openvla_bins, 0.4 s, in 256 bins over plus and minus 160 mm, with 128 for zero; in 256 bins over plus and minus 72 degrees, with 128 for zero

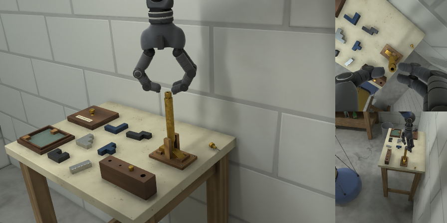R -3 -55 879, 7 91 40, 99 -2 -13, 28, tips 0 -26 159, 15 25 160, -15 24 160. Camera 509, -7 -91 -40

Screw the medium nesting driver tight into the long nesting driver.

129 136 130 126 96 114 47 128 128 128 128 128 128 128 128 128
